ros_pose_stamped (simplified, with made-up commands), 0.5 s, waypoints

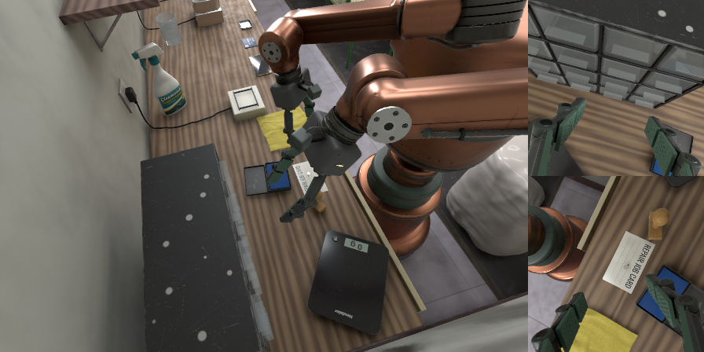R 467 -228 157, -8 25 -97, 98 19 -4, 84. L 700 -93 263, 47 -26 -84, -49 -87 0, 85. Camera 899 102 746, -35 -44 -83, -71 70 -7
right_pose: {position: {x: 0.4667, y: -0.2276, z: 0.1571}, orientation: {x: -0.631, y: -0.764, z: -0.069, w: 0.113}}
right_gripper: {position: 0.0837}
left_pose: {position: {x: 0.7000, y: -0.0927, z: 0.2627}, orientation: {x: 0.928, y: -0.244, z: 0.271, w: 0.071}}
left_gripper: {position: 0.0847}

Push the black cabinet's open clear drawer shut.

right_pose: {position: {x: 0.4673, y: -0.2278, z: 0.1567}, orientation: {x: -0.631, y: -0.764, z: -0.069, w: 0.112}}
right_gripper: {position: 0.1380}
left_pose: {position: {x: 0.6959, y: -0.0905, z: 0.2648}, orientation: {x: 0.930, y: -0.244, z: 0.265, w: 0.072}}
left_gripper: {position: 0.1380}
